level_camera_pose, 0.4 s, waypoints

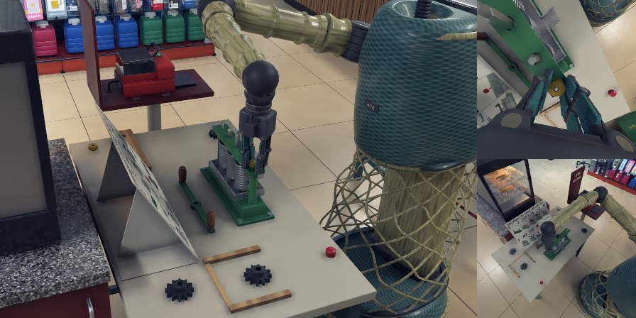R 73 793 1316, -1 100 1, 87 1 -49, 26. Base. Camera 969, 2 51 86, 100 -4 0
R518698579499600501587501451026 B500500500

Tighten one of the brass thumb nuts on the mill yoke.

R518698579500600501524501403012
